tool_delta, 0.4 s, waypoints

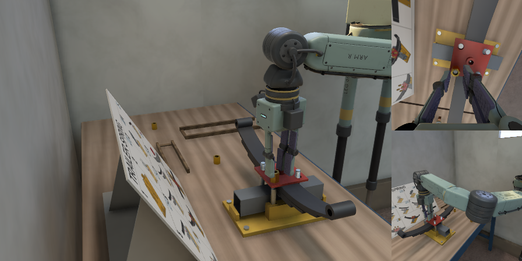R 159 377 692, 0 100 -1, 89 1 46, 27. Base. Camera 515, -1 39 92, 100 3 0

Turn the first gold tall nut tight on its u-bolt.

R500503500501500437500 B500500500
